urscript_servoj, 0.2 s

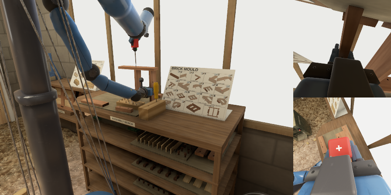R joints -35 63 51 35 -86 -48, 604 315 442, 0 70 -71, 100 1 0, 46. L joints -13 13 49 -132 -38 -41, 668 187 106, 97 25 0, -25 97 0, 22. Torso joints 770. Base. Camera -261 -782 455, 63 72 -30, 74 -67 -3
servoj([-0.6181, 1.1027, 0.8946, 0.6161, -1.4971, -0.8465]) # right
rq_move(130) # right
servoj([-0.2243, 0.2307, 0.8491, -2.3072, -0.6713, -0.7125]) # left
rq_move(195) # left
set_torso([0.770])
set_base([0.000, 0.000, 0.0000])

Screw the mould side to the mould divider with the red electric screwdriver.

servoj([-0.6176, 1.0902, 0.8914, 0.6172, -1.4852, -0.8556]) # right
rq_move(156) # right
servoj([-0.2236, 0.2304, 0.8511, -2.2931, -0.6632, -0.7285]) # left
rq_move(255) # left
set_base([0.000, 0.000, -0.0002])
